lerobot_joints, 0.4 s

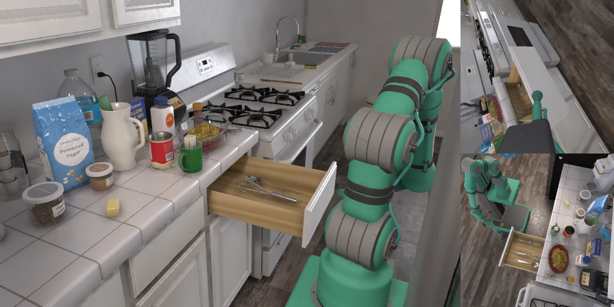R joints 104 6 38 112 69 60 -75, 181 -488 877, 71 -39 -59, -52 29 -80, 40. Torso joints 529. Camera 1 684 1553, 42 -81 -42, -89 -45 -2
{"j1.pos": 104.3, "j2.pos": 6.1, "j3.pos": 38.1, "j4.pos": 111.5, "j5.pos": 69.3, "j6.pos": 60.1, "j7.pos": -74.9, "grip.pos": 100, "t1.pos": 528.5}

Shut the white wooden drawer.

{"j1.pos": 98.2, "j2.pos": 12.6, "j3.pos": 45.4, "j4.pos": 105.1, "j5.pos": 83.0, "j6.pos": 56.7, "j7.pos": -84.1, "grip.pos": 100, "t1.pos": 528.6}
